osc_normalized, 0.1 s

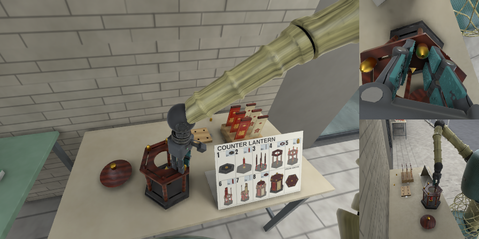R 488 -28 233, 0 0 -100, -79 62 0, 26. Base. Head -3 40. Camera 135 -5 759, 76 -4 -65, -5 -100 0

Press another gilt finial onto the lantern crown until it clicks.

[0.000, 0.000, 0.000, 0.000, 0.000, 0.000, 0.46, 0.000, 0.000, 0.000, 0.000, 0.000]
